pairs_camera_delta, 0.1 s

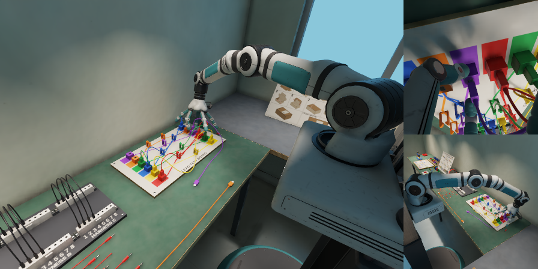R -37 -39 1100, -16 97 19, -13 17 -98, 101, tips 0 -17 147, 111 -36 130, 69 95 129, -24 33 148, -112 -36 129. Base. Camera 1367, 7 -84 -54

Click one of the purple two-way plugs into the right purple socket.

position x=-1 y=-5 z=-4 rotation rx=+4.4 ry=+0.0 rz=-1.0 grip=-1 thumb thumb_x=+0 thumb_y=+0 thumb_z=+0 index index_x=+0 index_y=+1 index_z=+0 middle middle_x=+0 middle_y=+0 middle_z=+0 ring ring_x=+1 ring_y=-1 ring_z=-1 little little_x=+0 little_y=+0 little_z=+0
